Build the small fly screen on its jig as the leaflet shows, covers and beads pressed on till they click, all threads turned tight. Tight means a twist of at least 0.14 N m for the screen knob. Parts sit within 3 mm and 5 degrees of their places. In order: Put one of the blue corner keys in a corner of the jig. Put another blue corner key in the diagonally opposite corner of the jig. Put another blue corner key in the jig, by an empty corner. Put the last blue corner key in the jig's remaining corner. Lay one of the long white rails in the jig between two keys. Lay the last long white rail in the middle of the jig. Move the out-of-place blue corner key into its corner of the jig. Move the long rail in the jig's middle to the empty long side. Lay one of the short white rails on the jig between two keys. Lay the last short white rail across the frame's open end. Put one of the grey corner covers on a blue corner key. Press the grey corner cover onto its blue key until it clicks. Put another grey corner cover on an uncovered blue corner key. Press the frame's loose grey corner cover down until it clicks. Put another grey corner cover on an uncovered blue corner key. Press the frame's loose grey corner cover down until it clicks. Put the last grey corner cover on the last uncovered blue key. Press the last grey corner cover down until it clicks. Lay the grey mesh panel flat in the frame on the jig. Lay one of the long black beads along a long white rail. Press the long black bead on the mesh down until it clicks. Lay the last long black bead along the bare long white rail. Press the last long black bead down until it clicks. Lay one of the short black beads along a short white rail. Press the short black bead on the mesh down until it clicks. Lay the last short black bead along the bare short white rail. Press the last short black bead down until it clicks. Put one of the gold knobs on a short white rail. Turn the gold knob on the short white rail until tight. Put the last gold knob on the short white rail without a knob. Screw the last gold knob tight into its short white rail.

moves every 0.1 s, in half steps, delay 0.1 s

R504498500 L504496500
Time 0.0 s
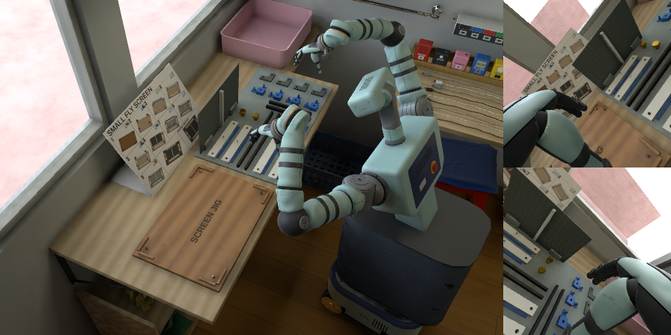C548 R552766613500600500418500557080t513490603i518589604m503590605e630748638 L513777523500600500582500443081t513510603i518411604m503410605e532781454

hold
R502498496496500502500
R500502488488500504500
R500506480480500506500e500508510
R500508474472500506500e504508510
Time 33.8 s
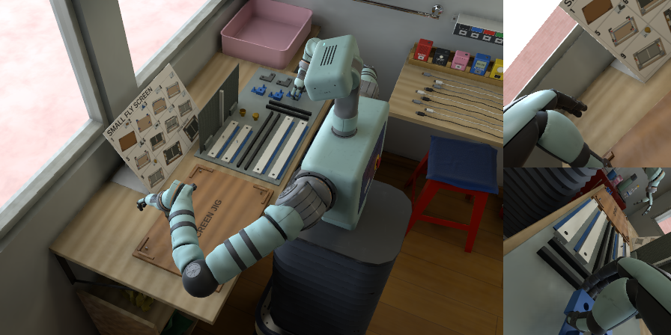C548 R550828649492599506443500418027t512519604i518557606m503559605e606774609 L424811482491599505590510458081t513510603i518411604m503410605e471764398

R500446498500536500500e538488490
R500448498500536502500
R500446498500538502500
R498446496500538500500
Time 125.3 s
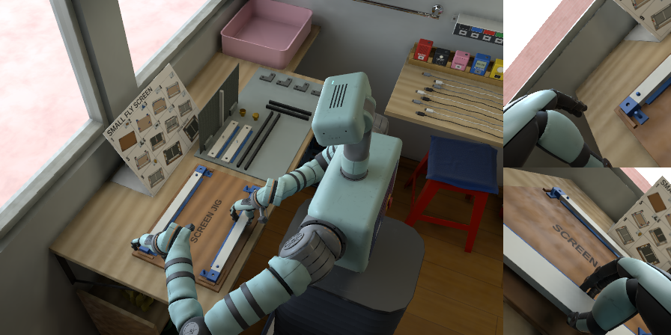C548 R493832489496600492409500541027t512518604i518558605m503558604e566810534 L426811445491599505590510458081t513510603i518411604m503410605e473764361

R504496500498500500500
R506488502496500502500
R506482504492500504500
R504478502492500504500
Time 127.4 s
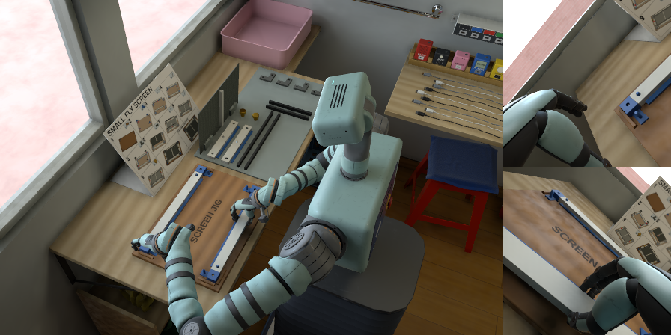C548 R493832489494599490409498541027t512518604i518558605m503559604e568810535 L426811445491599505590511458081t513510603i518411604m503410605e473764361

R502512502
R502516502
R504520502
R502498502
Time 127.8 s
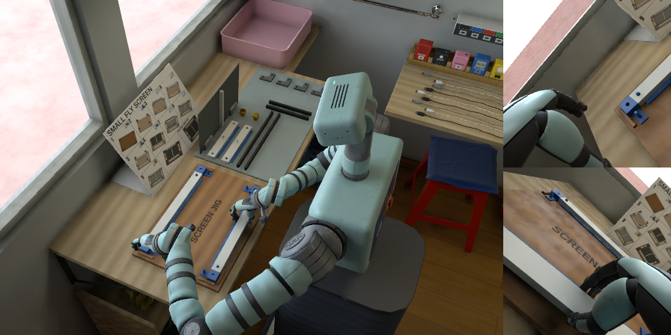C548 R493832489493599491409498541027t512518604i518558604m503558602e568810535 L426810445491599505590511458081t513510603i518411604m503410605e473764362

hold
hold
hold
R504500500
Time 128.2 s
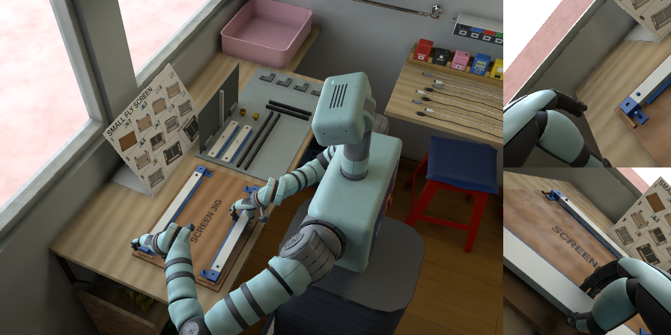C548 R493832489494599490409498541027t512518604i518558605m503558603e568810534 L426811445491599505590510458081t513510603i518411604m503410605e473764362

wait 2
R504498500498500500500
R504496500496500502500
R504494502496500502500
R504494502496500502500
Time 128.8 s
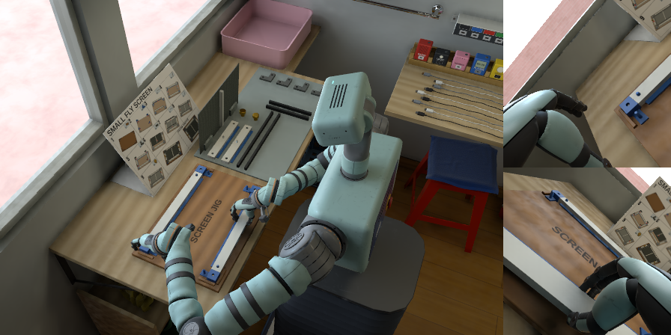C548 R493832489493599489409498541027t512518604i518558605m503558604e568810535 L426811445491599505590510458081t513510603i518411604m503410605e473764361

R504492502496500502500
R504492502496500502500
R504494502496500502500
R504494502
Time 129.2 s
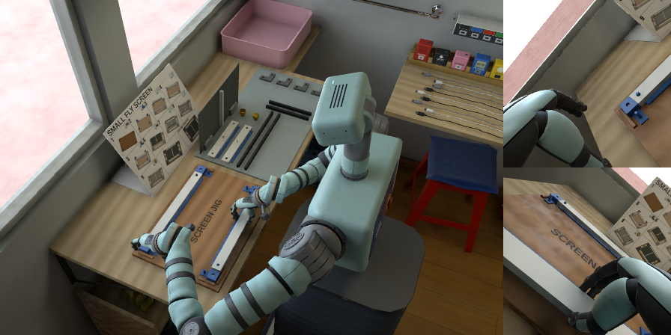C548 R493831489492599487409498541027t512518604i518558605m503558604e569810536 L426811445491599505590511458081t513510603i518411604m503410605e473764361

R502494502496500502500
R502492500
R502488500
R502486500
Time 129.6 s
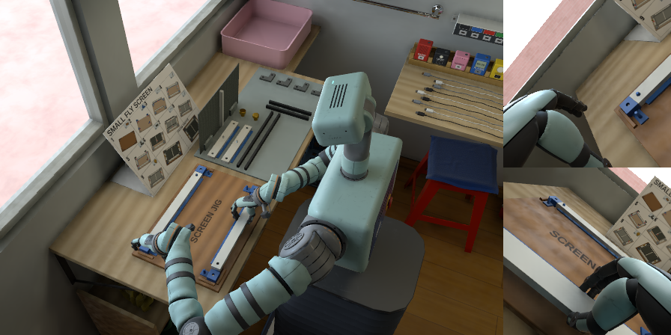C548 R493830489491598485409498541027t512518604i518558605m503558604e570810537 L426811445491599505590511458081t513510603i518411604m503410605e473764361

R502486500
R504486502
R504486502
R502488500
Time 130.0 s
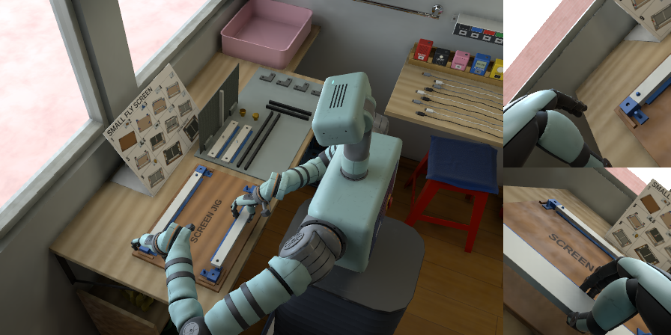C548 R493828489491598485409498541027t512518604i518558605m503558604e569810536 L426811445491599505590511458081t513510603i518411604m503410605e473764361

hold
hold
R480496510e480490510
R456496522e462482516
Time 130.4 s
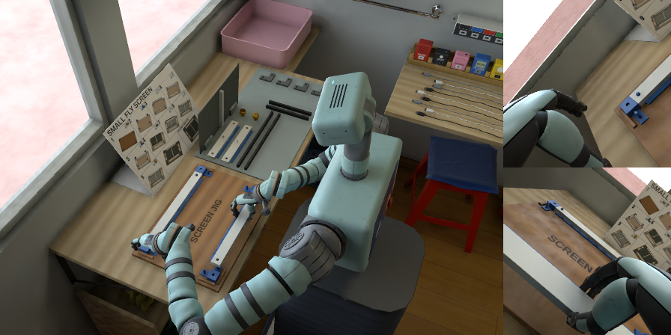C548 R493826489491598485409498541027t512518604i518558605m503558604e569810535 L426811445491599505590511458081t513510603i518411604m503410605e473764361

R440496530502500500500e454478516
R432494532504502500500e450476514
R432494532e450474514
R432498530502500502500e454472512
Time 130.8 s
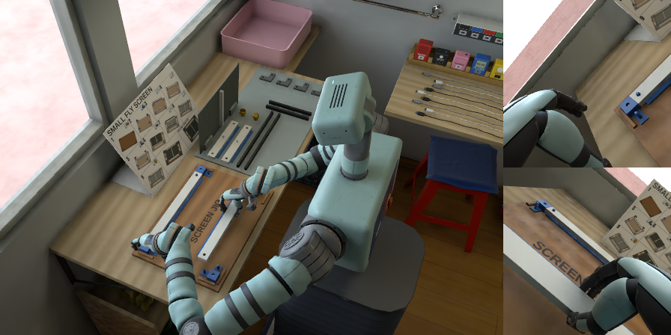C548 R481826495492599486409498542027t512518604i518558605m503558604e560806538 L426811445491599505590511458081t513510603i518411604m503410605e473764361

R438508528502500502500e460474510
R448516526502500502500
R470524518m500495498
R490528508
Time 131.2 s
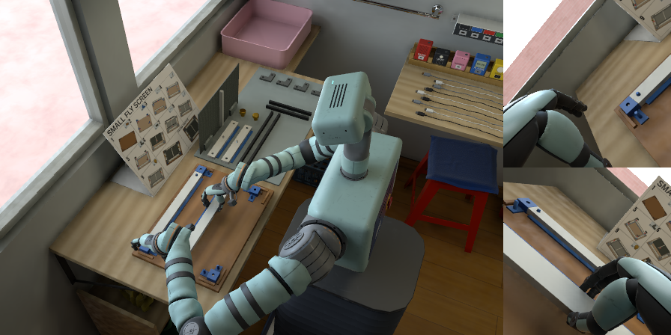C548 R468828501492599488409498542027t512518604i518558605m503559604e551801541 L426811445491599505590511458081t513510603i518411604m503410605e473764361

R500516502
R502504500500500500500
hold
hold
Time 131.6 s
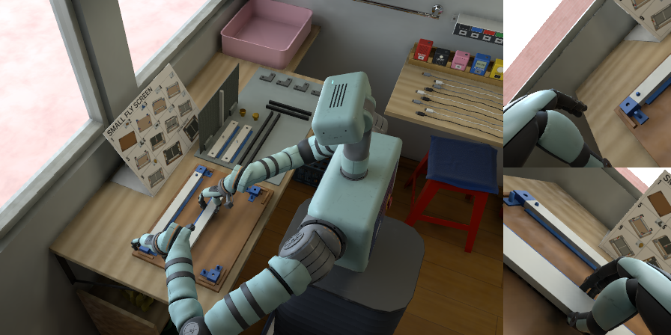C548 R465833502491599488409497542027t512518604i518558605m503558604e551801540 L426811445491599505590511458081t513510603i518411604m503410605e473764361

hold
R504500500
R504504502
R504506502498500502500
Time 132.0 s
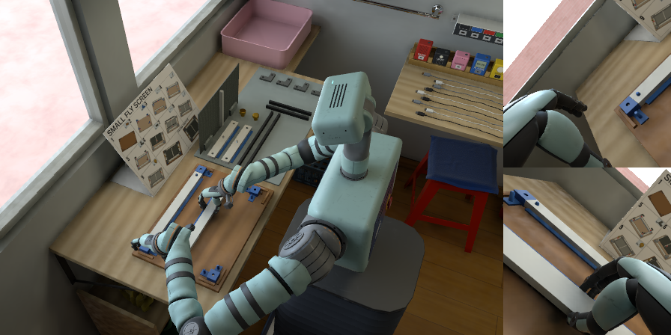C548 R465833502492599488409497542027t512518604i518558605m503558604e551801540 L426811445491599505590510458081t513510603i518411604m503410605e473764361

R504506500
R502506500498498500500
R502506502498498500500
hold
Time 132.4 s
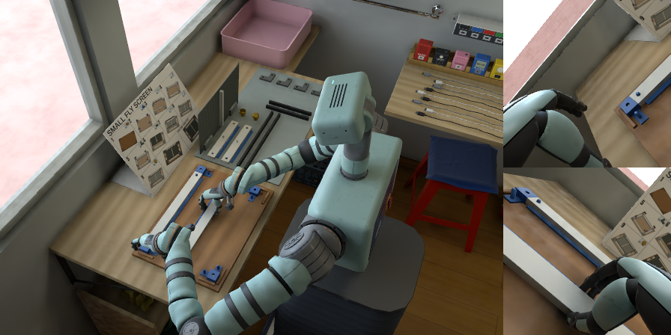C548 R465835502491599487409497541027t512518604i518558605m503558604e552801541 L426811445491599505590511458081t513510603i518411604m503410605e473764361

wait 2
R502498500t501507499i500496499m500497499
Rt501500500i500499500m500499500
Rt500499500i500501500m500501500
Rt500499500i500502500m500502500
Rt500499500i500503500m500503500
Rt500498500i500503500m500503500
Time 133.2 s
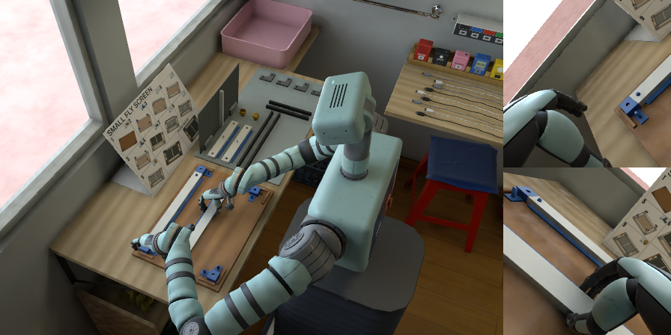C548 R465836502491599486409497541030t512516604i518560605m503559603e552801541 L426811445491599505590511458081t513510603i518411604m503410605e473764361

Rt500496500i500505500m500507501
Rm500508502
Ri500504500m500508502
Rm501507502
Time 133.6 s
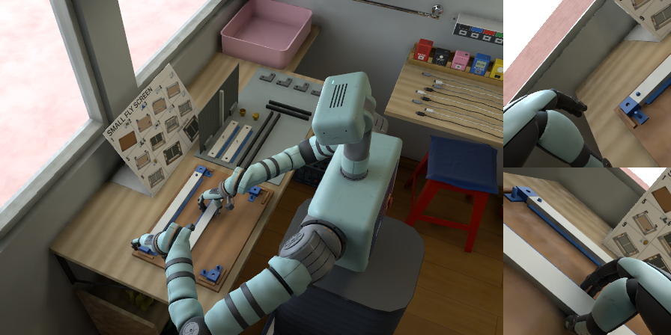C548 R465836502491599486409497541038t512513604i518564605m503564604e552801541 L426811445491599505590511458081t513510603i518411604m503410605e473764361

hold
hold
Rm500498500
Rm499496499
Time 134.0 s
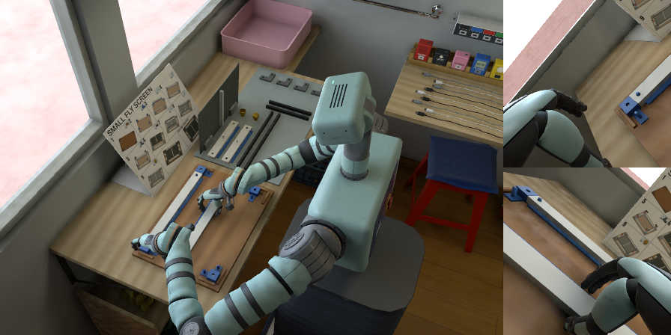C548 R465836502491599486409497541043t512512604i518566605m504571606e552801541 L426811445491599505590510458081t513510603i518411604m503410605e473764361

R504492500
R504486500
R502476502m500499500
R502464502
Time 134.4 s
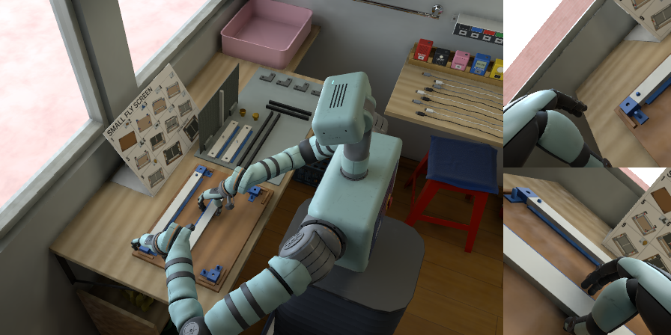C548 R465835502491599486409497541042t512512604i518566605m503567605e552801541 L426811445491599505590511458081t513510603i518411604m503410605e473764361

R508462504500494500500
R518468510502486500500e504484530
R526476514502476500500t500494500i500506500m500506500
R528484516502468498500t500489500i500512500m500512500
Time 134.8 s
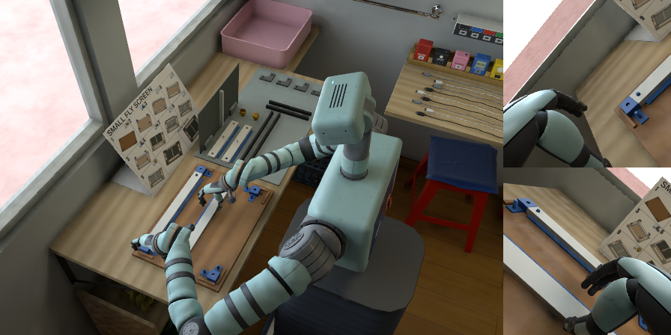C548 R467828503492599487407497536042t512512604i518566605m503567605e552799544 L426811445491599505590511458081t513510603i518411604m503410605e473764361

R528490516502464498500t500489500
R528492516504464498500
R528492516504464500500
R528492516502464500500
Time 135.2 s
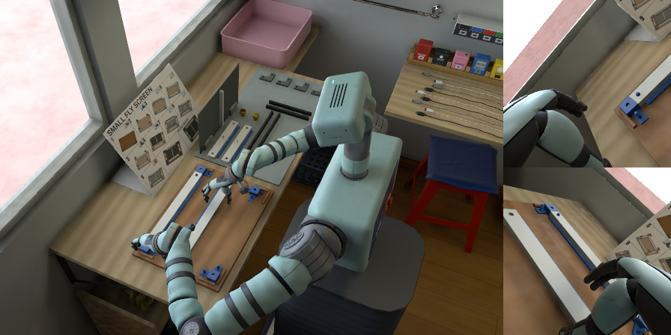C548 R473826507496599488401498511063t512501604i518578605m503578605e556794554 L426811445491599505590511458081t513510603i518411604m503410605e473764361

R528492516502464498500
R528494516504466498500
R528494516504464500500
R528494516502464500500
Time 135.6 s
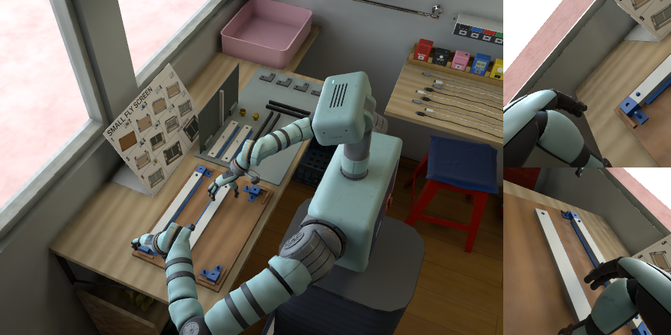C548 R479825510500599490401498484065t512500604i518578605m503578605e561787563 L426811445491599505590511458081t513510603i518411604m503410605e473764361

R528494516502464500500
R530494516504464500500
R530494516504464502500
R528494516502464502500
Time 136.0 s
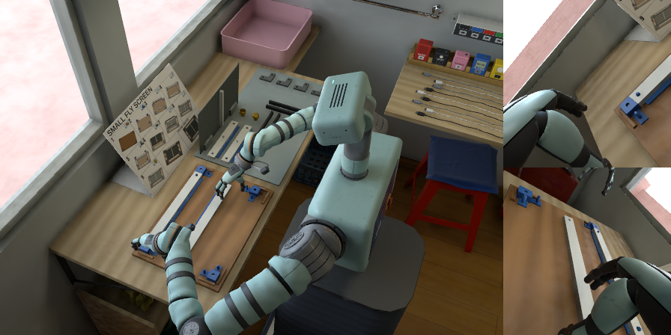C548 R485824514502600493410499457065t512500604i518578605m503578605e565781569 L426811445491599505590511458081t513510603i518411604m503410605e473764361

R528494514502464500500
R528494514504464500500
R528496516504464502500
R530496516502464502500
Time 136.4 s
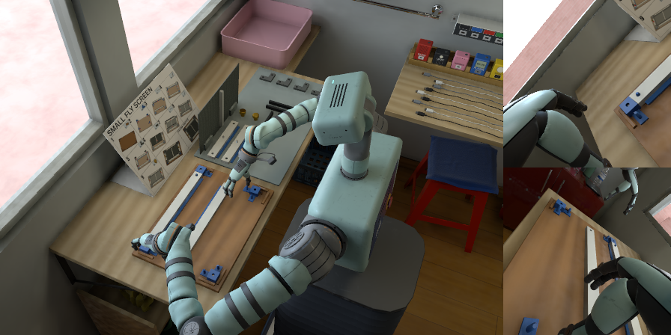C548 R491823517502600496425499434065t512500604i518578605m503578605e568775574 L426811445491599505590511458081t513510603i518411604m503410605e473764361

R530496514502464502500
R528498516504464502500
R528500516504464502500
R530502514502464502500
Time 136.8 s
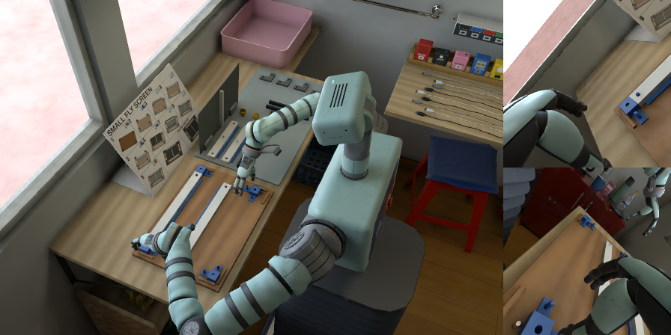C548 R496823520501600498443499418065t512500604i518578605m503578605e571771576 L426811445491599505590511458081t513510603i518411604m503410605e473764361

R526508512502470502500
R520518510502482502500
R512516506500490500500
R506506502
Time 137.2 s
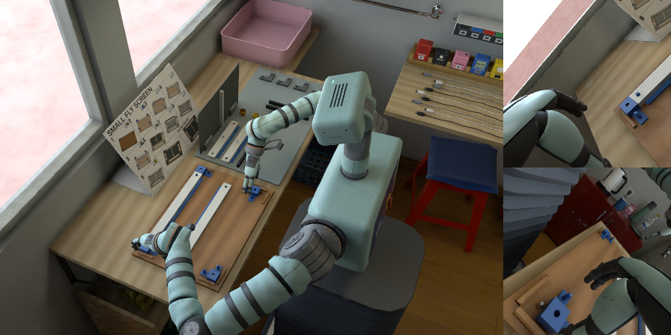C548 R501825523500600500464500407065t512500604i518578605m503578605e573771576 L426811445491599505590511458081t513510603i518411604m503410605e473764361

hold
hold
R500518498502502500500
R498538498
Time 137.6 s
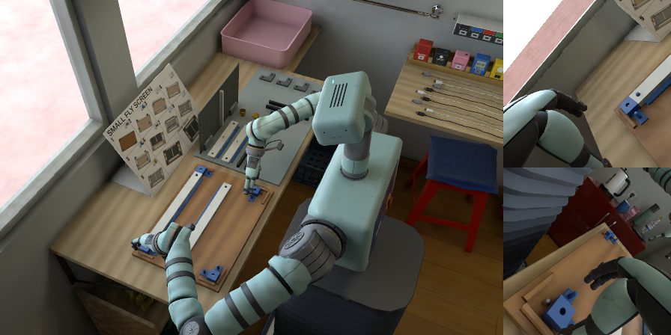C548 R502827524500600499467499406065t512500604i518578605m503578605e573771576 L426811445491599505590511458081t513510603i518411604m503410605e473764361

R500538498
R500526500
R502514500
hold
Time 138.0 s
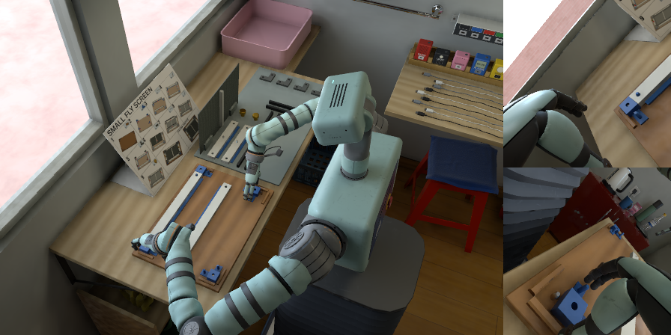C548 R502835524500600500466500406065t512500604i518578605m503578605e573776574 L426811445491599505590510458081t513510603i518411604m503410605e473764361

hold
hold
Rt501506500i500493500m500495500
hold
Rt500506500i500494500m500495500
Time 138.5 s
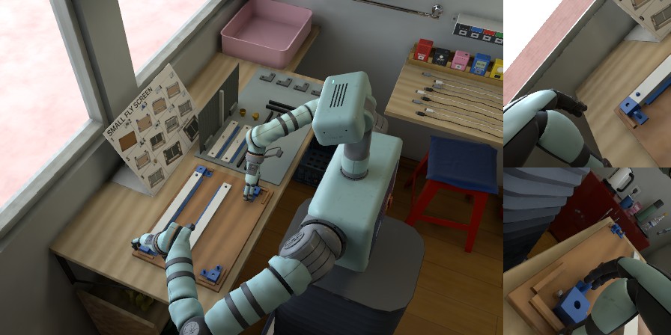C548 R502835524500600500466500406063t512501604i518577605m503578605e573776574 L426811445491599505590511458081t513510603i518411604m503410605e473764361

Rt500506500i500494500m500495500
Rt500502500i500494500m500495500
Rt500501500i500494500m500495500
Ri500500501m500495500
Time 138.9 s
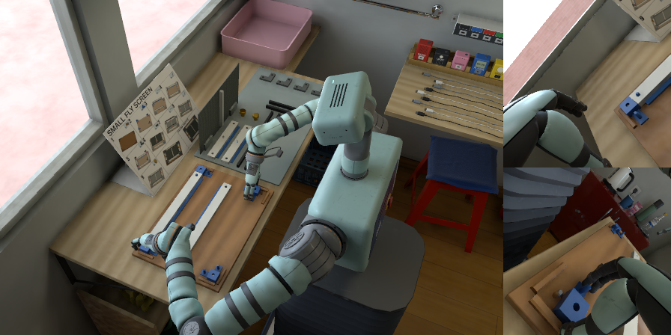C548 R502835524500600500466500406052t513505604i518570605m503572605e573776574 L426811445491599505590511458081t513510603i518411604m503410605e473764361

Ri500501500m500495500
Rm500495500
Rm500495500
Rm500495500
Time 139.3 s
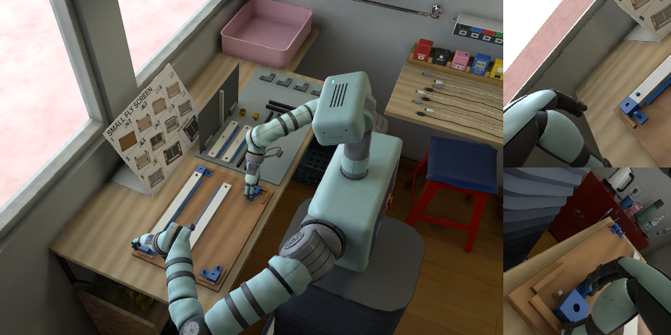C548 R502835524500600500466500406049t513505604i518568605m503565605e573776574 L426811445491599505590511458081t513510603i518411604m503410605e473764361

Rm500495500
Rm500495500
Rm500495500
Rm500495500
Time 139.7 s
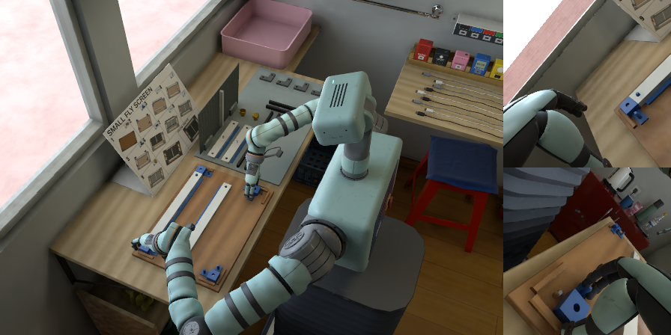C548 R502835524500600500466500406046t513505604i518569605m503559605e573776574 L426811445491599505590511458081t513510603i518411604m503410605e473764361

Rm500495500
Rm500495500
Rm500495500
Rm500495500
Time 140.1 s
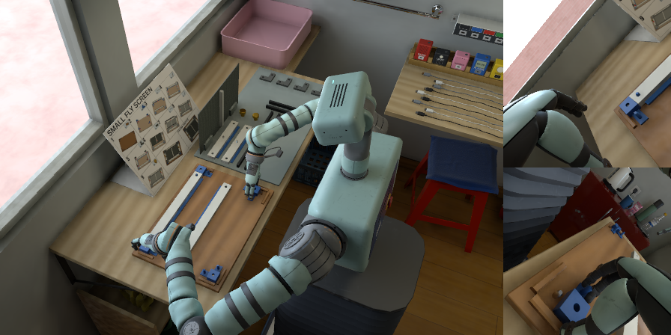C548 R502835524500600500466500406043t513505604i518569605m503553605e573776574 L426811445491599505590511458081t513510603i518411604m503410605e473764361

Rm500495500
Rm500495500
Rm500495500
Rt500505500i500498500m500499499
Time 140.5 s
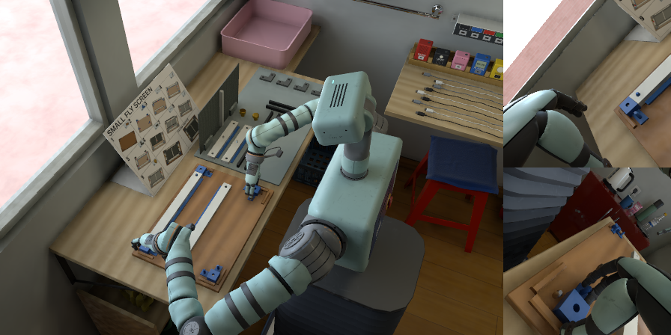C548 R502835524500600500466500406040t513505604i518569605m503547606e573776574 L426811445491599505590511458081t513510603i518411604m503410605e473764361

Rt500512500i500494500m500498498
Rt501519499i499490499m501496497
Rt501520498i499490499m501495497
R500488498t501520497i499490498m501492497
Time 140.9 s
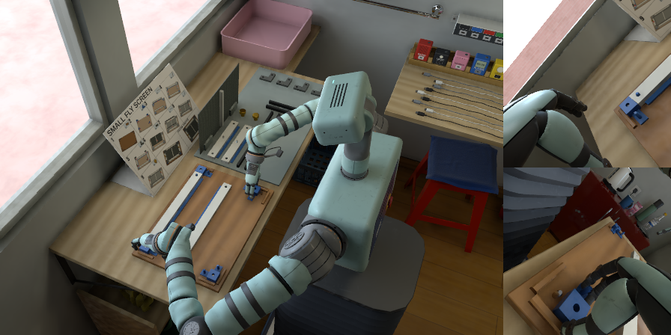C548 R502835524500600500466500406037t513507604i518566605m503547605e573776574 L426810445491599505590511458081t513510603i518411604m503410605e473764361

R502468498m500492497
R506446498t500513499i500493499m500493498
R514430494500502500500
R524450492500504500500t499514499i500492499
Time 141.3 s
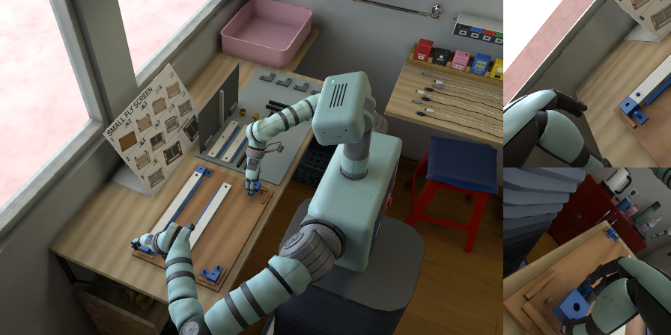C548 R503827524500600501466500406035t513508604i518566605m503547606e573772576 L426811445491599505590510458081t513510603i518411604m503410605e473764361

R530498492500506500500t500516498
R524530494t500518498i499491499m500492496
R512536496t499514499i499494500m500494497
R504526498m501493497
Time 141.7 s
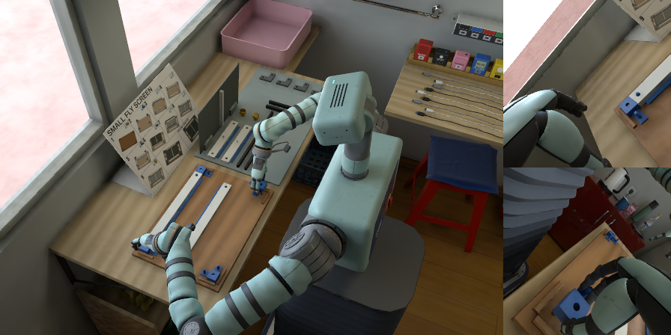C548 R507827522500600501463501407033t514509604i518563605m503547606e577770577 L426810445491599505590511458081t513510603i518411604m503410605e473764361

R502510498i499499500m501491496
hold
hold
R502496500498496498500t498513499m502489495
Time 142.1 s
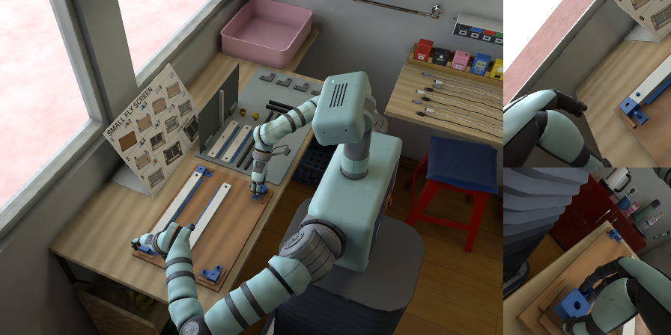C548 R508830522500600501463501407031t514510605i518561605m502548606e577772576 L426811445491599505590510458081t513510603i518411604m503410605e473764361

R502496500496490498500i500499500
R502496500496488498500
R502496498496490496500t497513498m501491496
R502496498496490496500t497514498
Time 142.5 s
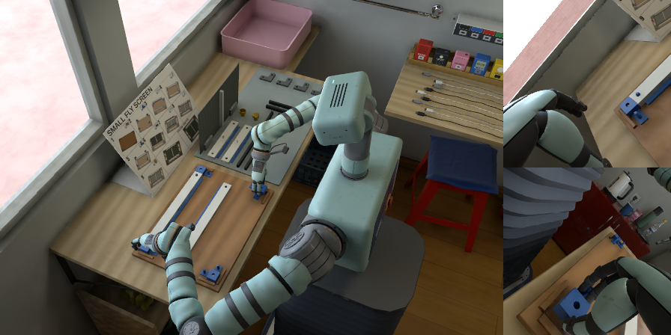C548 R508830522502600498469499405031t514510605i518560605m503548607e576772576 L426811445491599505590510458081t513510603i518411604m503410605e473764361

R504496500496490496500i499498499m501490495
R504496500498494498500
Rt498514498
hold
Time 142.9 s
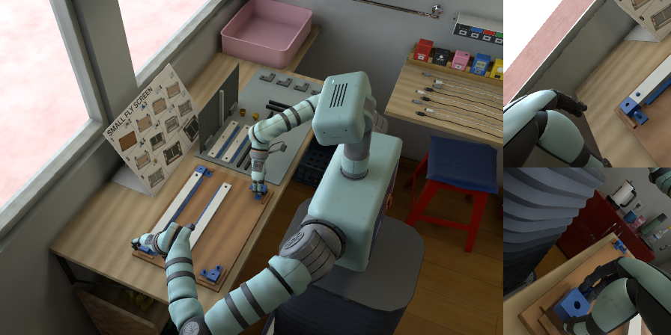C548 R508830522504600496474497403031t513511605i519560605m503549607e574772576 L426811445491599505590511458081t513510603i518411604m503410605e473764361

Rt498515498
R502498500
R502500502i499498500
R502504502502502500500
R502506500
R502508498
